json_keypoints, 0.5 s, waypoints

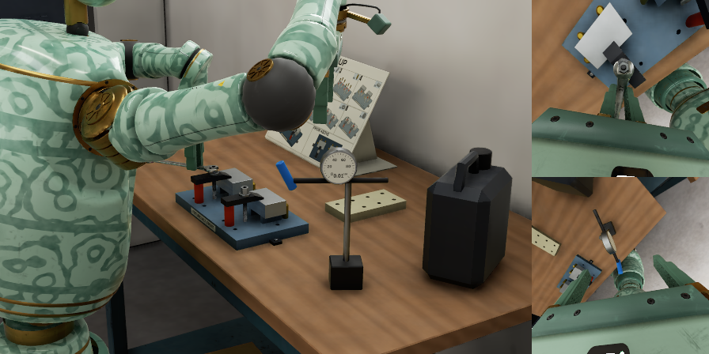R 396 -334 333, -1 0 -100, -61 -79 0, 110. L 381 127 97, 0 -1 -100, -82 -57 1, 15. Base. Camera -329 -1454 716, 45 82 -35, 87 -49 -1
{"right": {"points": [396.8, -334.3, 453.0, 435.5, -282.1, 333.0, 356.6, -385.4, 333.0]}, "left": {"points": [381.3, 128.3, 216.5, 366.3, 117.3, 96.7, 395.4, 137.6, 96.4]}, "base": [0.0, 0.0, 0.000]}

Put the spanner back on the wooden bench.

{"right": {"points": [397.4, -334.4, 452.8, 436.1, -282.2, 332.8, 357.2, -385.5, 332.8]}, "left": {"points": [370.5, 133.5, 217.0, 362.4, 126.3, 97.1, 378.3, 138.6, 97.0]}, "base": [0.0, -0.1, -0.001]}
